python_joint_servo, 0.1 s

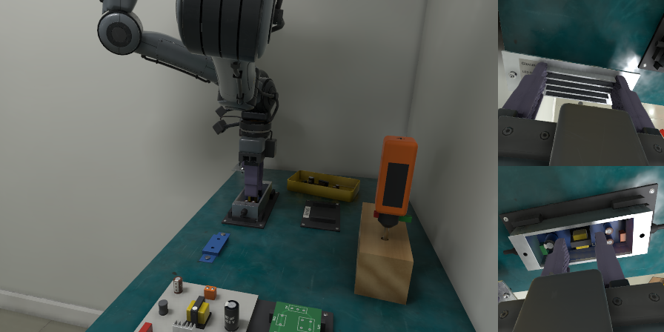R joints -10 2 -56 83 26 -74 76, 205 34 49, 0 1 -100, -71 -70 0, 34. L joints -11 16 -15 92 -44 -72 16, 303 204 61, 0 0 -100, -71 -70 0, 80. Torso joints 672. Base. Camera -185 -580 326, 50 81 -30, 86 -52 2
right.servo_j([-0.173, 0.034, -0.970, 1.452, 0.446, -1.297, 1.323])
right.gripper.move(0.034)
left.servo_j([-0.189, 0.288, -0.270, 1.601, -0.776, -1.254, 0.284])
left.gripper.move(0.080)
torso.move(0.672)
base.move(0.000, 0.000, 0.000)

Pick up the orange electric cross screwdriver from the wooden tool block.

right.servo_j([-0.160, 0.104, -1.019, 1.599, 0.503, -1.414, 1.313])
right.gripper.move(0.066)
left.servo_j([-0.219, 0.249, -0.236, 1.668, -0.822, -1.319, 0.303])
left.gripper.move(0.070)
